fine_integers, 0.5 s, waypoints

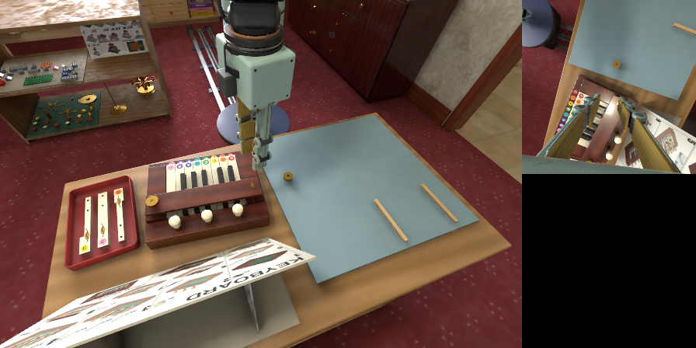R 875 -291 923, 1 -1 -100, 98 19 1, 46. Camera 1247 -414 1332, -58 23 -78, 33 94 2
87549,-29100,92266,19912,24147,-27,4556

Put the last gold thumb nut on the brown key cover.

87034,-20584,89650,9990,29748,70,4557
